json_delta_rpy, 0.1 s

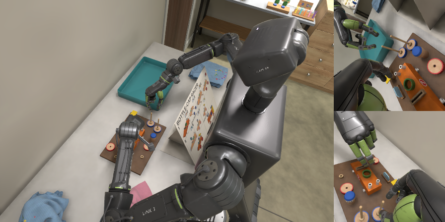R 379 -164 145, -24 32 -92, 81 59 0, 12, tips 15 28 125, 16 66 126, 6 43 74, -9 40 66, -21 39 59. L 406 10 136, 37 0 -93, 7 100 3, 69, tips 15 -4 124, 24 -87 126, 6 -89 125, -10 -40 66, -22 -39 60. Base. Camera 132 454 963, 17 -60 -78, -91 -40 11

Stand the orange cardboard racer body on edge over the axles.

{"right": {"position": {"x": -5.4, "y": -8.8, "z": 1.1}, "rotation": {"roll": -0.3, "pitch": 0.0, "yaw": 4.1}}, "left": {"position": {"x": -0.2, "y": -17.4, "z": -7.1}, "rotation": {"roll": 3.3, "pitch": 0.0, "yaw": 1.0}, "grip": 0.68, "index": {"index_x": 0.1, "index_y": -2.0, "index_z": -1.1}, "middle": {"middle_x": 1.0, "middle_y": -1.4, "middle_z": 0.0}}}
